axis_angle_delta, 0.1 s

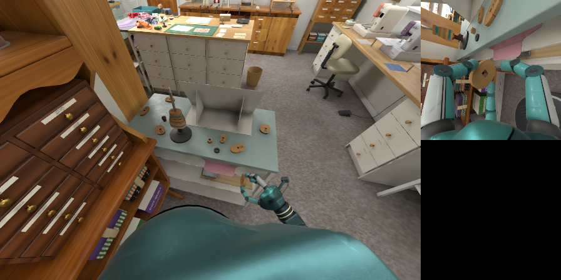R 247 -280 808, 90 20 -40, -40 -2 -92, 49, tips 0 -35 152, 25 15 151, -30 17 152. Base. Head -24 52. Camera 98 -31 1413, 56 -25 -79, -41 -91 0

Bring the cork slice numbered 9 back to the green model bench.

position: -1.3 -3.7 4.7; rotation: -0.99 0.11 0.07 4.8; gripper: 3.4; thumb: 0.0 0.3 -0.1; index: 0.0 0.0 0.0; middle: 0.3 -0.5 -0.1
base: 0.0 0.0 0.0
